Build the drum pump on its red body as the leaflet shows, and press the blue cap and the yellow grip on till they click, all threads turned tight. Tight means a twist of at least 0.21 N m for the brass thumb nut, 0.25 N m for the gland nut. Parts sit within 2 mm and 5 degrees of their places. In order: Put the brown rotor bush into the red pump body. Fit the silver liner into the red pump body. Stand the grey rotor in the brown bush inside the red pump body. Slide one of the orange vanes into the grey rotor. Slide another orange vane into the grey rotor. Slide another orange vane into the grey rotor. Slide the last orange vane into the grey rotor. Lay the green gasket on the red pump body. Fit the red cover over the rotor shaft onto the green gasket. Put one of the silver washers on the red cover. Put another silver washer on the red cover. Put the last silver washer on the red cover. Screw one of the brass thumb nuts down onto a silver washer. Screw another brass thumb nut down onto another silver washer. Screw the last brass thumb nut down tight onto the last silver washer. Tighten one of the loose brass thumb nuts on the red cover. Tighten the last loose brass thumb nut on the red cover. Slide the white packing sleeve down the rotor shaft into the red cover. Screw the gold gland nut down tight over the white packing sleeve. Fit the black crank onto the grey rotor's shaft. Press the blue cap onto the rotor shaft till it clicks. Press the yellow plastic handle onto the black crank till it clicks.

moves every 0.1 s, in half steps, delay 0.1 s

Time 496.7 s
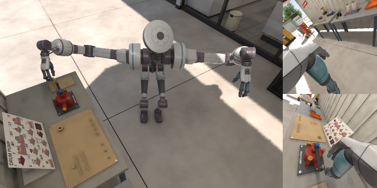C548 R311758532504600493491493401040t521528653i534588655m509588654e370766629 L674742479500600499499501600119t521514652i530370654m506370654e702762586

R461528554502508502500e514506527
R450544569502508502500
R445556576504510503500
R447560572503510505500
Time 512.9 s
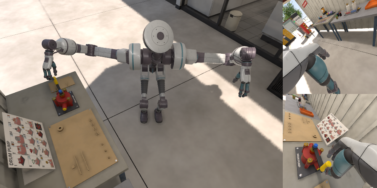C548 R315756531502600491476491403039t521529653i533588655m508588654e374768635 L674742478500600499499501600119t521514652i530370654m506370654e702762586

R500484500
hold
hold
hold
R502478500t500496500i500504500m500504500
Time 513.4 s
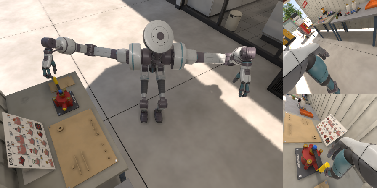C548 R315753532501600491476491403040t521528653i534588655m509588654e373766634 L674742478500600499499501600119t521514652i530370654m506370654e703762586

R509456506t500493500i500507500m500507500
R530448517t500490500i500510500m500510500e498482502
R548448530t500488500i500511500m500511500
R559454538m500508500
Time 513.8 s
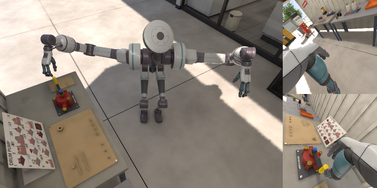C548 R318745533502600491476491403053t521522653i534595655m509595654e372764633 L673742478500600499499501600119t521514652i530370654m506370654e702762586

R558462540i500505500
R548472530
R533482520
R514492511
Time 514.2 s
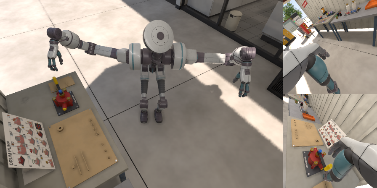C548 R330736541501600491476491403069t521513653i534603655m509603654e374765637 L674742478500600499499501600119t521514652i530370654m506370654e703762586

R503498505
R500500500
hold
hold
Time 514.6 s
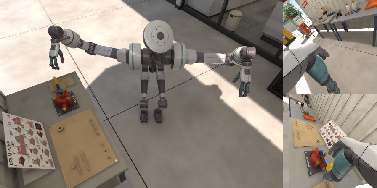C548 R332735542501600491476491403069t521513653i534603655m509603654e374765638 L674742478500600499499501600119t521514652i530370654m506370654e702762586

hold
hold
hold
hold
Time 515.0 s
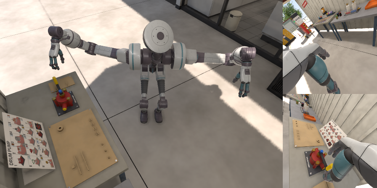C548 R332735542501600491476491403069t521513653i534603655m509603654e374765638 L674742478500600499499501600119t521514652i530370654m506370654e703762586

hold
hold
hold
hold
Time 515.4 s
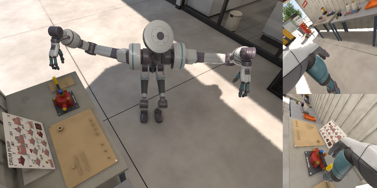C548 R332735542501600491476491403069t521513653i534603655m509603654e374765638 L674742478500600499499501600119t521514652i530370654m506370654e702762586

done
